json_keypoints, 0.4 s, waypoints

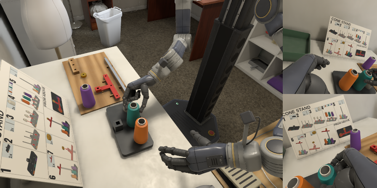R 576 75 112, 57 50 -65, 66 -75 0, 26, tips 15 18 124, 15 73 125, 7 45 63, -10 42 56, -22 42 51. L 573 298 170, -9 -82 -57, -99 11 0, 96, tips 15 12 123, 21 -106 124, 4 -106 125, -13 -107 122, -28 -104 102. Base. Camera 843 442 663, -44 -53 -72, -79 61 3
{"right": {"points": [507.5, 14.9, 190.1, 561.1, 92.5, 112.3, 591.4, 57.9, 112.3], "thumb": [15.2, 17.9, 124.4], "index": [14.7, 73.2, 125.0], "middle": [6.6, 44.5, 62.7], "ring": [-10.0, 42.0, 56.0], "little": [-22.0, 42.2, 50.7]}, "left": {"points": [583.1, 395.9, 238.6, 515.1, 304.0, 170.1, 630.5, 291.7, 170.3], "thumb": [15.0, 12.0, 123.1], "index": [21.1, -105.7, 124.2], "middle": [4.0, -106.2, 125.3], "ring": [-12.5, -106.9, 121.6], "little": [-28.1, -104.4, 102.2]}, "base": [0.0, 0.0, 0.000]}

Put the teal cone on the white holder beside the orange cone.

{"right": {"points": [508.0, 16.5, 189.4, 560.1, 95.1, 110.9, 593.5, 56.1, 110.9], "thumb": [15.4, 13.8, 124.3], "index": [14.9, 77.4, 125.0], "middle": [6.6, 44.6, 62.6], "ring": [-10.0, 41.0, 56.0], "little": [-21.6, 42.2, 50.6]}, "left": {"points": [583.6, 395.8, 238.6, 515.7, 303.9, 170.1, 631.1, 291.7, 170.3]}, "base": [-0.1, 0.0, 0.000]}
